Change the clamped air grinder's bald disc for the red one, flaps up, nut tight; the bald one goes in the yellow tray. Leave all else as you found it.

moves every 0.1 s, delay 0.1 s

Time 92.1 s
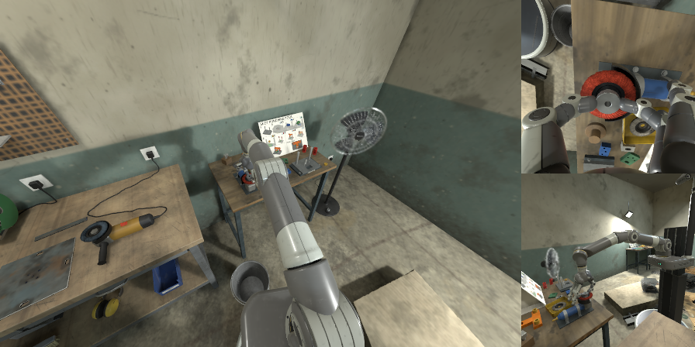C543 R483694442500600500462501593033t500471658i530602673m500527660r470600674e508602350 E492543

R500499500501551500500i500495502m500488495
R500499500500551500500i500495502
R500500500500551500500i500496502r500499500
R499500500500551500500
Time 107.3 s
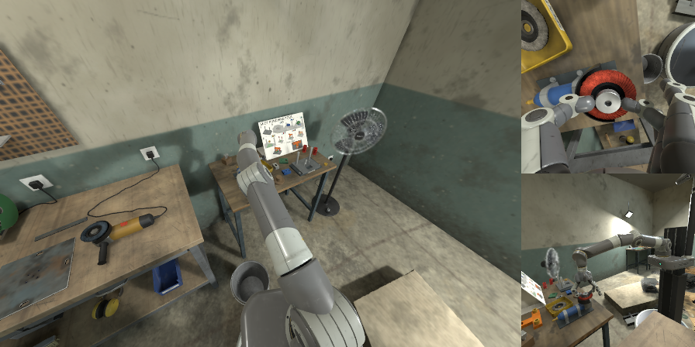C543 R483694442500600500521500402045t500465658i530601674m500533661r470600674e497606346 E492543

R501500500500498500500i500517487r500516489
R501500500500482500500i500512491r500514489
R500500500500462500500i500507494r500511491
R500500500500451500500i500504497
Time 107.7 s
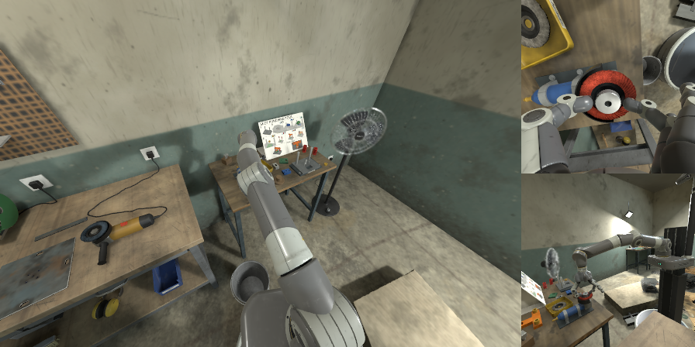C543 R483695442500600500540500408047t500464658i530623659m500534661r470620661e498606347 E492543

R500499500500449500500r500503497
R500499500500449500500r500502499
R500499500500449501500i500503497
R500500500500450501500
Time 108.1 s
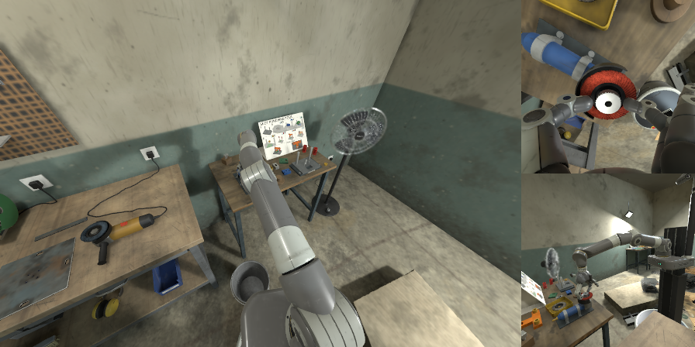C543 R483694442500600500593500464047t500464658i530623659m500534661r470625656e501604348 E492543

R500500499500450500500
R500500499500449500500i500504497
R500499500500449500500
R500499500500450500500i500503497
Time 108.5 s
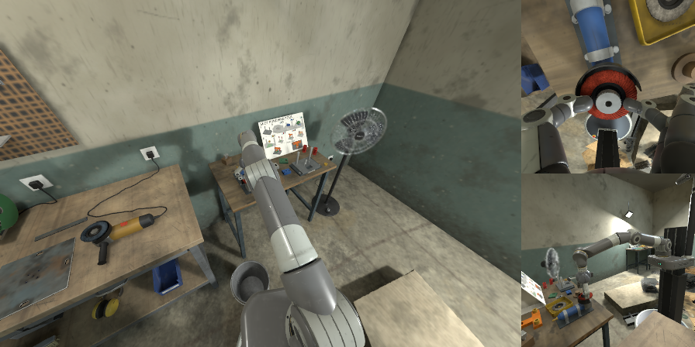C543 R483695442500600500591500541047t500464658i530623658m500534661r470625657e503603348 E492543

R500500500500450500500i500501499
R500500500500449500500
R500500500500449500500
R501500500500450500500
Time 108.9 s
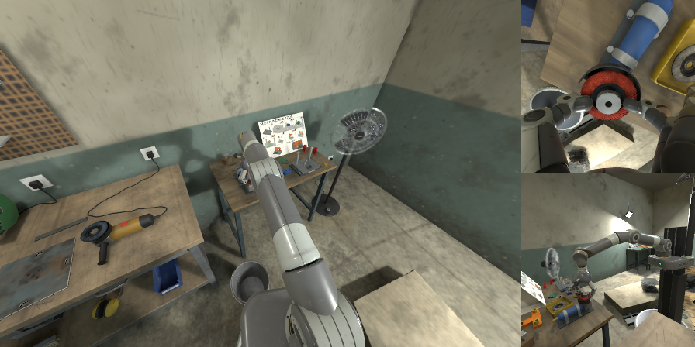C543 R483694442500600500536500593047t500464658i530625656m500534661r470625657e506602349 E492543

R500500500499450500500
R500500500499449500500
R500500500500449500500
R500500499500450500500
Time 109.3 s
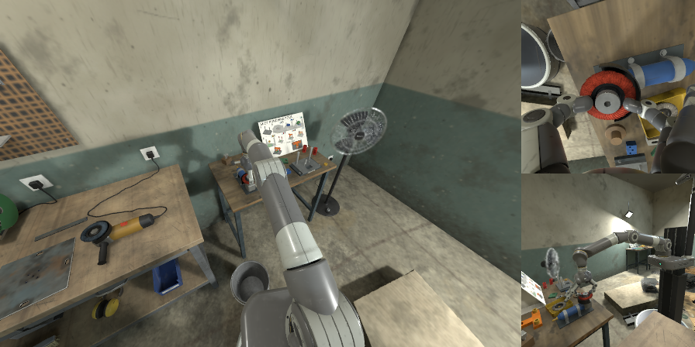C543 R483695442500600500459500591047t500464658i530625657m500534661r470625657e509602350 E492543

R500500499500450500500
R500500500500449500500
R500500500500449500500
R501499500500450500500
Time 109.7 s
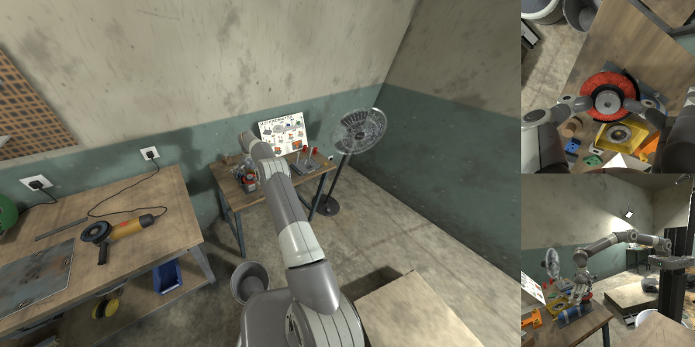C543 R483694442500600500406500535047t500464658i530625657m500534661r470625657e512602350 E492543

R500500500500452500500
R500500500500452500500
R500500500500452500500
R500500500500452500500t500508500m500491499
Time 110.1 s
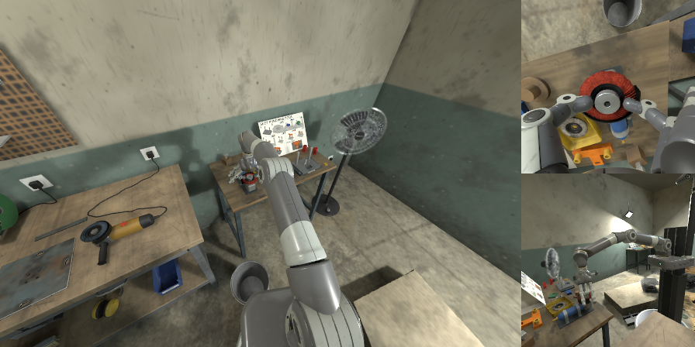C543 R483694442500600500408500461047t500464658i530625657m500534661r470625657e514602351 E492543

R500500500500452500500t500501501i500499501m500497499
R500500500500463500500t500502500
R500500500500483500500t500505500m500495500
Rm500495500
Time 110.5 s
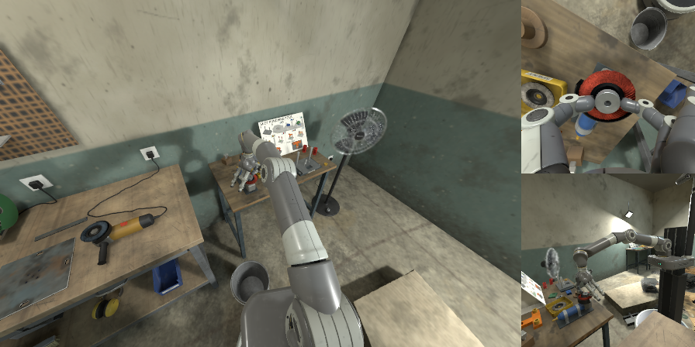C543 R483694442500600500447500415041t500467658i530624657m500531660r470625657e516602352 E492543

hold
R500500500500512500500t500504498i500499501m500493497r500499501
R500500500500532500500t500511495i500495504m500482491r500496504e491499498
R500500500500545500500t500517491i500493506m500472484r500492507
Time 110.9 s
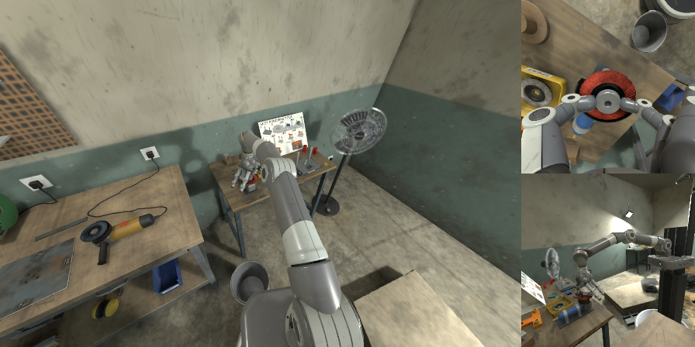C543 R483695442500600500436500423034t500470658i530624658m500528660r470625657e514602351 E492543

R500499500500549500500t500518491i500492506m500471484r500491508
R500499500500549500500t500519491i500492506r500492507
R500499500500549500500t500518492i500492506m500472486r500491506
R500499500500549500500t500516493i500492505m500474487r500493505
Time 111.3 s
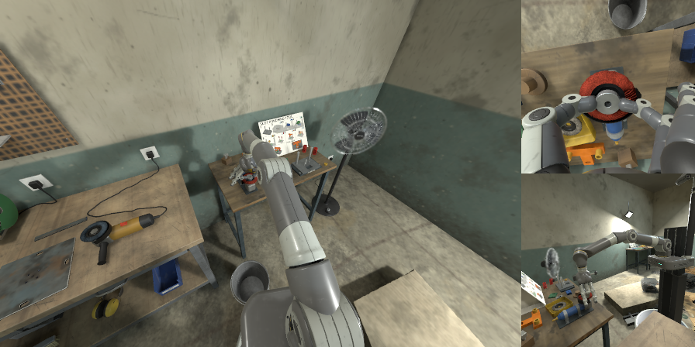C543 R483695442500600500401500487032t500471657i530615665m500526659r470615665e511602350 E491543

R500499500500549500500i500492505r500495503
R500499499500549500500t500515493i500492505m500476488
R500499499500549500500t500514494i500492505m500477489
R500499500500550500500i500492505m500478490
